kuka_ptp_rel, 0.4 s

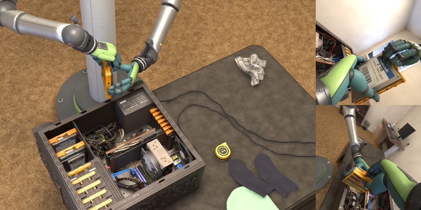R joints 45 16 -56 95 73 -80 -44, 434 55 893, -1 0 -100, -26 97 0, 16, tips 16 35 122, 20 65 125, 3 65 125, -13 65 122, -27 62 108. L joints -10 20 -26 86 -12 33 121, 435 61 820, 24 -95 18, -97 -24 0, 96, tips 13 16 121, 20 -105 124, 3 -104 126, -14 -104 122, -29 -101 103. Camera 1533 134 2211, -57 6 -82, 3 100 5

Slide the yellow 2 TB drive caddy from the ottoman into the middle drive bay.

R: GRIP(0.4)
R: SET_little({little_x -1.4, little_y 1.0, little_z 0.2})
L: SET_thumb({thumb_x -0.4, thumb_y 12.3, thumb_z -5.4})
L: SET_index({index_x 0.4, index_y -9.3, index_z -3.5})
L: SET_middle({middle_x 0.2, middle_y -7.7, middle_z -2.4})
L: SET_ring({ring_x -0.3, ring_y -7.1, ring_z -2.0})
L: SET_little({little_x -0.2, little_y -6.2, little_z -3.6})
